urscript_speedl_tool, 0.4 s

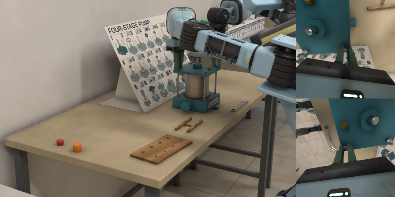R 299 450 1934, 1 100 -1, -88 1 47, 13. L 130 451 1890, 0 100 0, -74 -1 -68, 12. Base. Camera 638, 0 30 95, 100 0 0

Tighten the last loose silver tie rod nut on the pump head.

speedl(in_tool([0.001, 0.000, 0.000, -0.01, 0.00, 0.13]), a=5) # right
rq_move(193) # right
speedl(in_tool([0.000, 0.000, 0.001, 0.01, 0.00, 0.14]), a=5) # left
rq_move(193) # left
set_base([0.000, 0.000, 0.000])
